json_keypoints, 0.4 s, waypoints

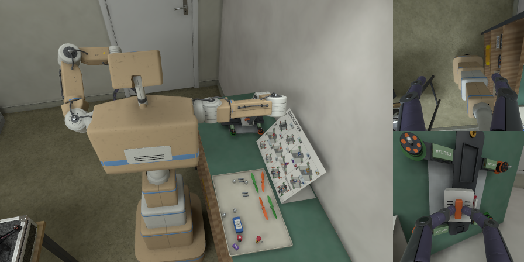R 323 -571 83, 40 0 -91, 91 2 40, 9, tips 0 -13 146, 0 13 146. L 383 144 279, 0 0 -100, 0 -100 0, 126, tips 0 75 146, 0 -74 147. Base. Camera -796 -147 1293, 66 -6 -75, -10 -99 -1
{"right": {"points": [274.5, -570.8, 192.8, 309.7, -571.0, 77.2, 336.3, -570.3, 88.9], "thumb": [0.0, -13.1, 145.5], "index": [0.0, 12.5, 146.1]}, "left": {"points": [383.5, 143.5, 399.4, 383.4, 70.7, 279.3, 383.4, 216.8, 279.6], "thumb": [0.0, 74.5, 146.0], "index": [0.0, -74.1, 146.5]}, "base": [0.0, 0.0, 0.000]}

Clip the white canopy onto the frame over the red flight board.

{"right": {"points": [275.1, -571.0, 197.4, 313.4, -571.3, 83.2, 331.8, -570.8, 91.1], "thumb": [0.0, -1.0, 140.1], "index": [0.0, -5.2, 137.9]}, "left": {"points": [383.4, 143.6, 399.4, 383.3, 70.8, 279.3, 383.4, 216.9, 279.6]}, "base": [0.1, 0.0, 0.000]}
